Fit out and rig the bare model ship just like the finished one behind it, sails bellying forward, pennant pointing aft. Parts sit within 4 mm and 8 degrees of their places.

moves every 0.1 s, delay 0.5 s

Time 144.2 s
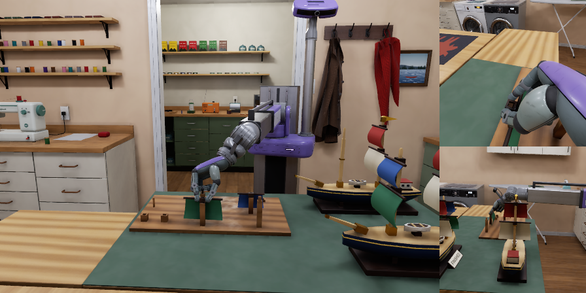C512 R487575445496578437400500507000t515535622i516565622m506536587r491531578l482532570e525538501

Rm500499496r500499496
Rm500499496r500499496l501499496
Rm501499496r500499496l500499496
Rm501499496r500499496
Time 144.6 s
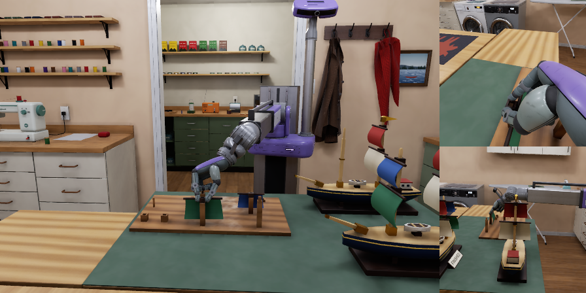C512 R487575445496578437400500507000t515536621i516562622m506534582r492530574l483531566e525538501

R500494502m500499496r500499496l500500498
R500488503m500500496r500500496l500501498
R502481507
R506476513500499500500
R513470521500497500500m500500497r500500497
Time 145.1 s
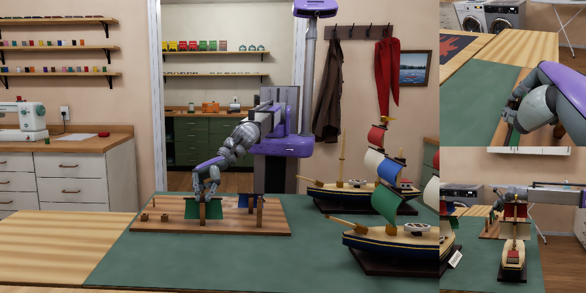C512 R487575445496578437400500507000t515537621i516562622m507532576r492529568l483530559e525538501

R519466526500495500500
R527466527501492501500
R534468526501488501500
R539470523501485500500
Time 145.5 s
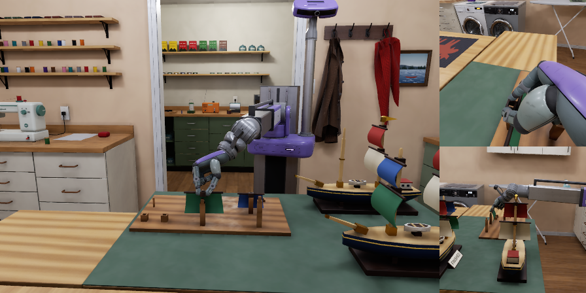C512 R489568447496578437400500507000t515536621i516562622m507532572r492528565l483531557e526532504

R541474520501483500500
R543479516501481501500
R544482513501480501500
R543484511501480500500
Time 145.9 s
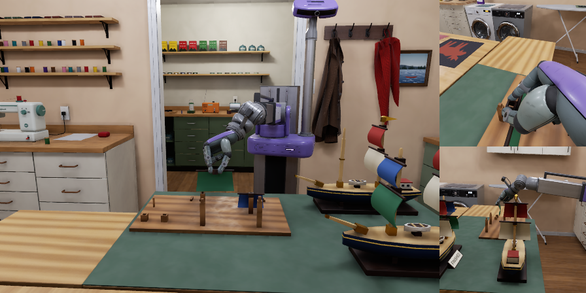C512 R501554458502579438400499495000t515536621i516562622m507532570r492528564l483531556e534520517

R543484510501480500500
R544485510501480500500
R544484510501480500500
R542485510501480500500
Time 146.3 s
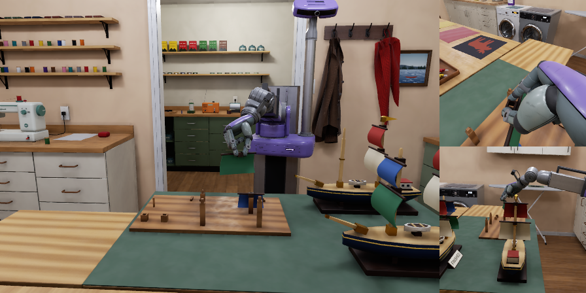C512 R520545465517580442405498469000t515536621i516562622m507532570r492528564l483531556e542512529

R543485510501480500500
R543485510501481500500
R543484510501480500500
R543484510501480501500
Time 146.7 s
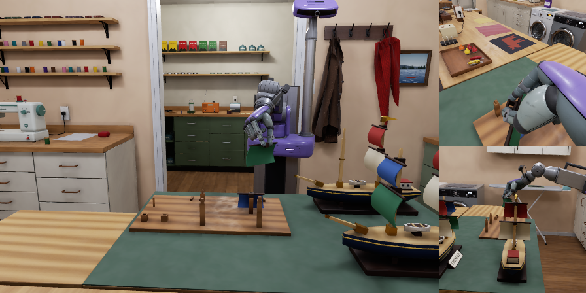C512 R539539469532581451418498443000t515536621i516562622m507532570r492528564l483531556e549507536

R544485510501480500500
R544485509501480500500
R543485509501480500500
R544485509501480500500
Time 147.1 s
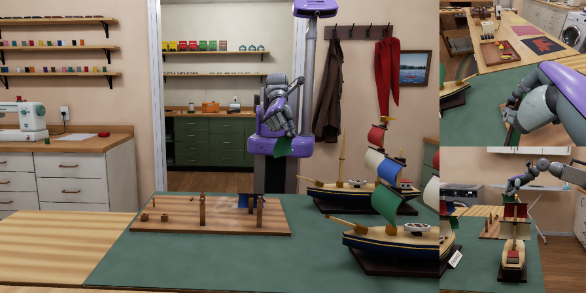C512 R558533473543582463437498422000t515536621i516562622m507532570r492528564l483531556e555501539

R543485509501481500500
R538488508501483500500
R533492507501485500500
R524496506501488500500
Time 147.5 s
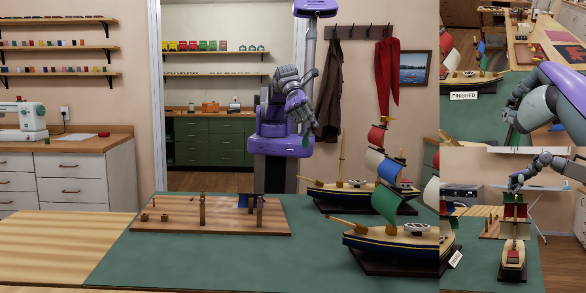C512 R578527477551583478462499408000t515536621i516562622m507532570r492528564l483531556e562495539

R515500504501492500500
R506505502
R502508501
R500505501
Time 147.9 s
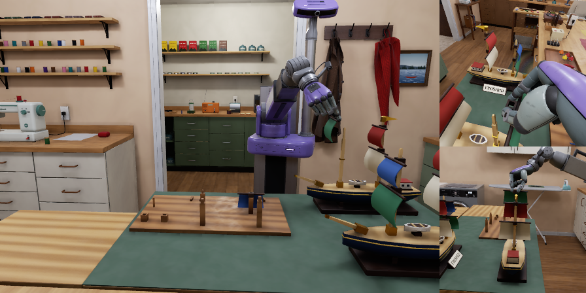C512 R595522481553584492486500401000t515536621i516562622m507532570r492528564l483531556e569491536

hold
hold
hold
hold
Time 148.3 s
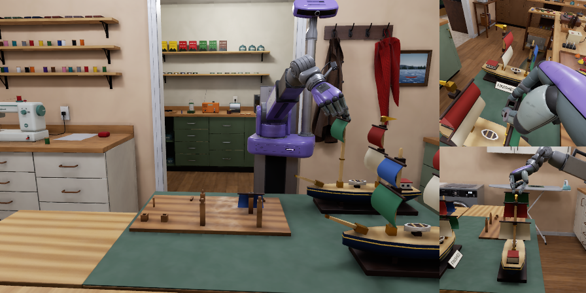C512 R599524482554584497493500400000t515536621i516562622m507532570r492528564l483531556e571492535

R499500501
R498503502499501500500
R497504502499502500500
R497504501
R498505501
R499505501
R499504502
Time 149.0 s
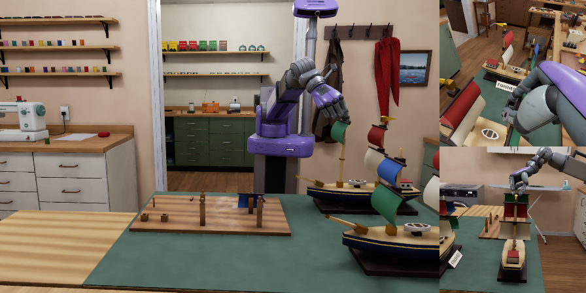C512 R599525482554584496492500400000t515536621i516562622m507532570r492528564l483531556e571493535

R499504501
R499504501
R499505501
R499505501
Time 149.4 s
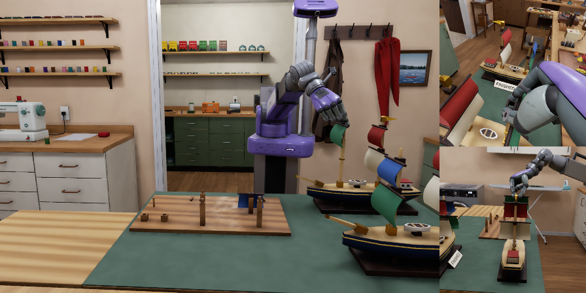C512 R599528482554584495491500400000t515536621i516562622m507532570r492528564l483531556e571496536

R499505501
R499504502
R499504502
R499504501
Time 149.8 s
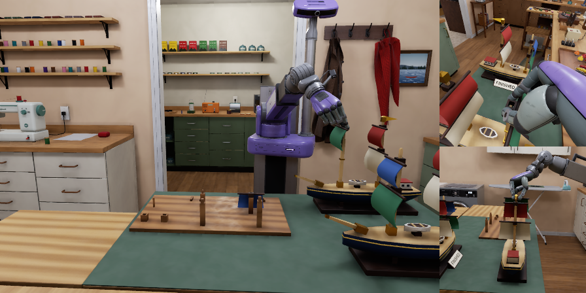C512 R599530482554584495491500400000t515536621i516562622m507532570r492528564l483531556e571498536

R499504501
R499504501
R499505501
R499505501
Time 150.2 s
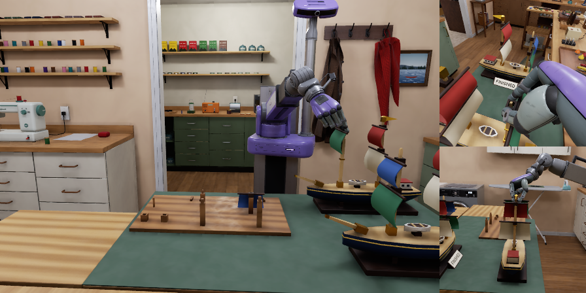C512 R599533482554584495491500400000t515536621i516562622m507532570r492528564l483531556e571500536

R499505501
R499504501
R499504502
R499504502
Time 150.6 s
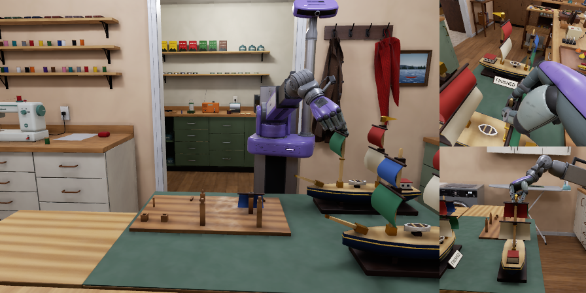C512 R599535482554584495491500400000t515536621i516562622m507532570r492528564l483531556e571502536

R499504501
R499505501
R499505501
R499505501
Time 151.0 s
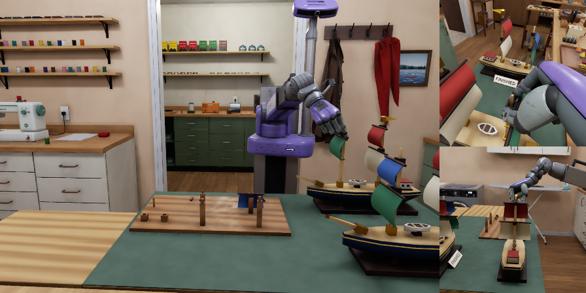C512 R599538482554584495491500400000t515536621i516562622m507532570r492528564l483531556e571504537

R499504501
R499504501
R499504501
R499504501
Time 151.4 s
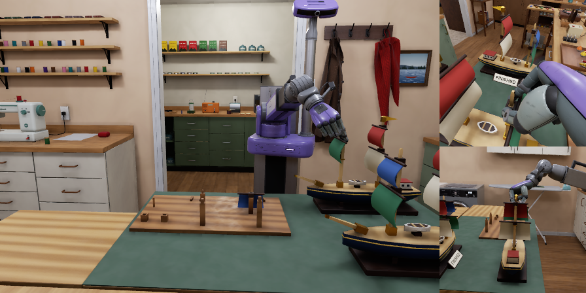C512 R599540482554584495491500400000t515536621i516562622m507532570r492528564l483531556e571506537

R499505501
R499505502
R499505502
R499504501
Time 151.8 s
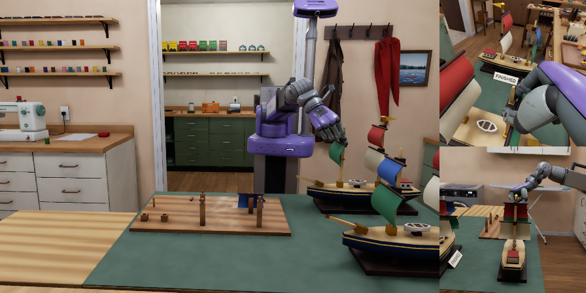C512 R599543481554584495491500400000t515536621i516562622m507532570r492528564l483531556e571508537

R499504501
R499504501
R499504501
R499505501t502513495i502485496
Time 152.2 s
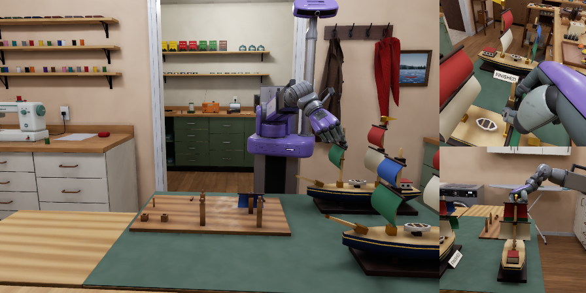C512 R599545482554584495491500400000t515536621i516562622m507532570r492528564l483531556e571510537

R499505501
R499505501
R499504501
R499504501
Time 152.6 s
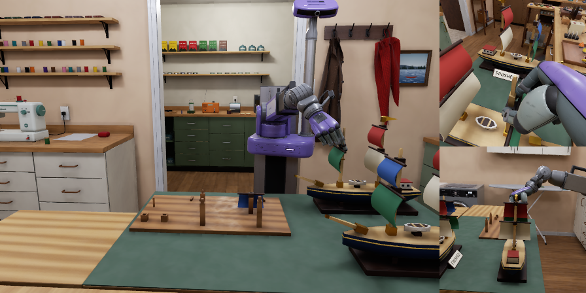C512 R599547482554584495491500400000t515536621i516562622m507532570r492528564l483531556e571512537

R499504501
R499504501
R499504501
R499503502
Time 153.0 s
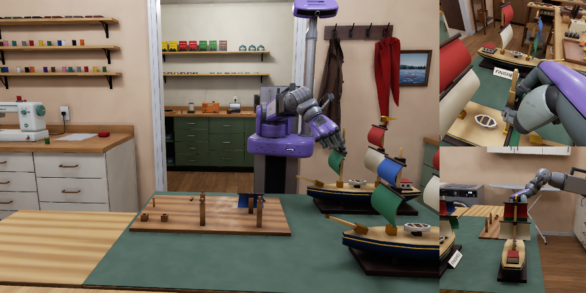C512 R599550481554584495491500400000t515536621i516562622m507532570r492528564l483531556e571514537

R499502502
R499502501
hold
R499500501
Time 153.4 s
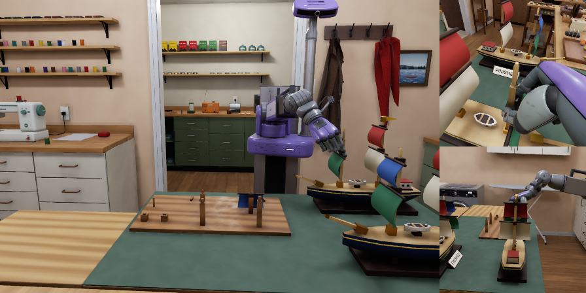C512 R598552481554584495491500400000t515536621i516562622m507532570r492528564l483531556e571516537

hold
hold
Rt500507498i501492498r500500499
Rt499500500i500501500r500499500
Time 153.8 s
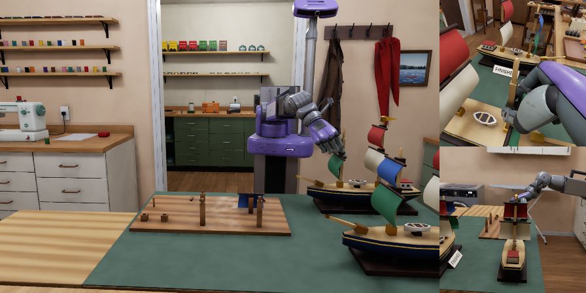C512 R598553482554584495491500400000t516536622i516562622m507532570r492528564l483531556e571517537

Rt500499500r499500500
Rr500500499
Rt500499500i500501500r500501500
hold
Rt500495500i499505501m500500501l500500501
Rt500491500i499506501m500500503r500500503l500500502
Rt500492500m499502510r500499506l500500505
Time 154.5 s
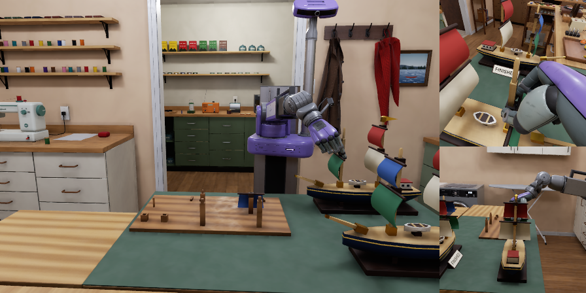C512 R598553482554584495491500400000t515535622i516564622m507532570r492528565l483531557e571517537

Ri500501500m500501507r499502509l500500507
Rm499503511r499502508l500500510
Rr499503507l499501509
R498497501m500502507r500501503l500500502
R495493502r500501502l500501502
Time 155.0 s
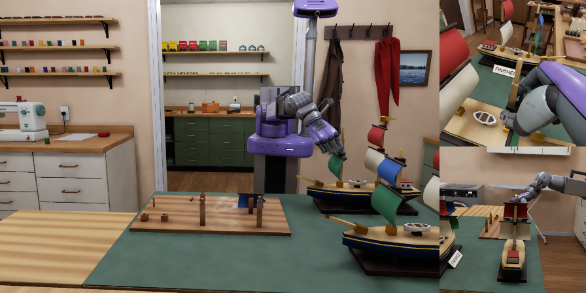C512 R598553482553584495491500400007t515529622i515569623m507532572r492529566l483531558e571517537

R491488502m500501503l500501502
R488485501500501500500l500501503
R484487501500505499500
R479492500499509499500
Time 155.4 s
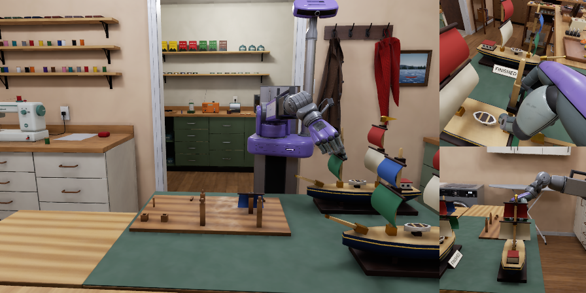C512 R598553482554584495491500400011t515526622i515569623m506535583r491531577l482531568e571517537

R474498500499513499500
R471502499499516500500
R469506498499518500500
R470508498499519499500
